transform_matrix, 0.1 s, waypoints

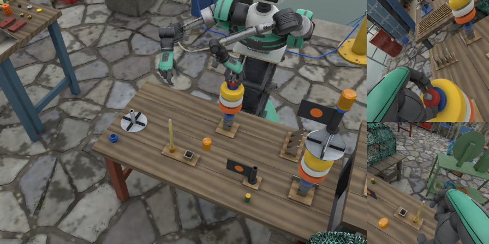R 610 -244 411, -3 33 -94, 100 9 0, 39, tips 15 10 115, 15 84 116, 6 43 74, -10 40 66, -22 40 59. L 458 -1 360, 0 1 -100, 24 -97 -1, 31, tips 15 -22 124, 24 -69 125, 6 -68 125, -9 -40 59, -21 -40 54. Base. Camera 1692 352 1523, -58 -30 -76, -44 90 -2
right matrix: -0.086 0.996 -0.034 0.610 0.938 0.092 0.334 -0.244 0.336 -0.003 -0.942 0.411; gripper: 0.039; thumb: 0.015 0.010 0.115; index: 0.015 0.084 0.116; middle: 0.006 0.043 0.074; ring: -0.010 0.040 0.066; little: -0.022 0.040 0.059
left matrix: 0.970 0.244 0.003 0.458 0.244 -0.970 0.014 -0.001 0.007 -0.013 -1.000 0.360; gripper: 0.031; thumb: 0.015 -0.022 0.124; index: 0.024 -0.069 0.125; middle: 0.006 -0.068 0.125; ring: -0.009 -0.040 0.059; little: -0.021 -0.040 0.054
base: 0.000 0.000 0.000

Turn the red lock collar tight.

right matrix: -0.087 0.996 -0.027 0.610 0.940 0.091 0.330 -0.244 0.331 0.003 -0.944 0.411; thumb: 0.016 0.010 0.115
left matrix: 0.913 -0.407 0.015 0.460 -0.407 -0.913 0.009 -0.001 0.010 -0.014 -1.000 0.360; gripper: 0.017; thumb: 0.015 -0.039 0.120; index: 0.023 -0.059 0.123; middle: 0.005 -0.061 0.123; ring: -0.010 -0.041 0.058; little: -0.021 -0.040 0.052
base: 0.000 0.000 0.001
